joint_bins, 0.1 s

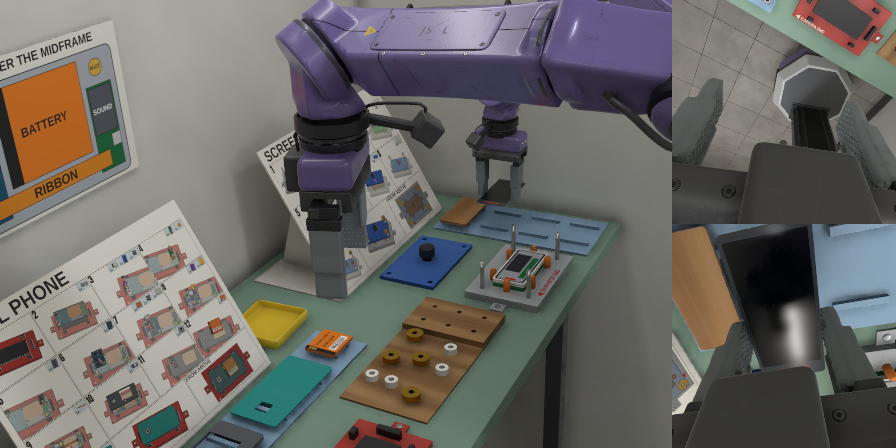R joints 133 41 -27 82 6 -45 77, 410 -613 83, 1 -1 -100, -95 31 -1, 57. L joints 152 36 33 89 -12 -102 57, 518 276 394, 0 0 -100, 0 -100 0, 94. Torso joints 794. Base. Camera 328 1031 803, 22 -88 -43, -97 -21 -7

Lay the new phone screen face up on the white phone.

134 118 127 146 127 138 130 138 128 128 128 128 128 128 128 255 128 128 128 128
